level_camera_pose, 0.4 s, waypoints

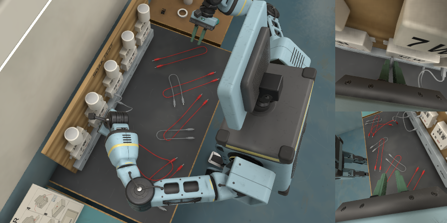R 144 1165 805, -28 78 -56, -89 0 45, 24. L -275 1282 436, -46 87 20, 39 -1 92, 11. Base. Camera 1446, 1 93 36, 100 -1 0
R536791451472578444411500545024 L431821359454587520539499592011 B500500500

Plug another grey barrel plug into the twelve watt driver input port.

R536791451471578444411500546024 L429820360452585522539499592000
